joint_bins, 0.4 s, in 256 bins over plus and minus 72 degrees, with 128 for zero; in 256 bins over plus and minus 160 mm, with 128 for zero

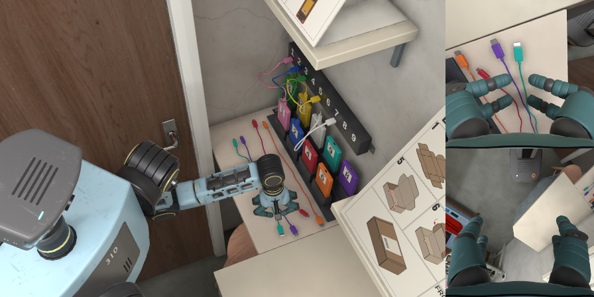R joints 150 29 -103 96 144 -103 -23, 331 -82 564, 0 0 -100, 0 100 0, 112, tips 19 -66 131, 19 66 131, -19 66 131, -19 -66 131. L joints -18 6 44 115 19 -99 -4, 263 482 49, 10 4 -99, -83 -55 -10, 21, tips 19 19 109, 19 -18 109, -19 -19 109, -19 19 109. Torso joints 850. Base. Camera 502 -124 1240, -34 50 -80, 87 49 -6

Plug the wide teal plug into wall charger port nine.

128 128 128 128 128 128 128 255 128 128 128 128 128 128 128 128 128 128 128 128 129 126 125 123 123 134 133 48 128 128 128 128 128 128 128 128 128 128 128 128 128 128 128 128
